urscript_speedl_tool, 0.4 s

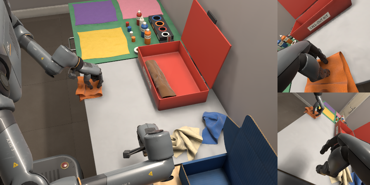R 25 863 576, -1 100 8, -15 -8 99, 20, tips 17 21 124, 26 71 125, 6 44 75, -13 41 66. L -197 952 964, 0 100 -1, -91 -1 -41, 5, tips 17 -31 124, 25 -62 125, 6 -44 75, -13 -40 66. Base. Camera 971, 0 72 69, 100 -1 0

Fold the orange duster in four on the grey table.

speedl(in_tool([0.000, 0.000, 0.000, 0.00, 0.00, 0.00]), a=5) # right
rq_move(202) # right
set_thumb([0.000, 0.000, 0.000]) # right
set_index([0.000, 0.000, 0.000]) # right
set_middle([0.000, 0.000, 0.000]) # right
set_ring([0.000, 0.000, 0.000]) # right
speedl(in_tool([-0.009, 0.004, -0.001, -0.01, 0.00, -0.10]), a=5) # left
rq_move(238) # left
set_thumb([0.000, 0.000, 0.000]) # left
set_index([0.000, 0.000, 0.003]) # left
set_middle([0.000, 0.000, 0.000]) # left
set_ring([0.000, 0.000, 0.000]) # left
set_base([0.000, 0.000, 0.000])
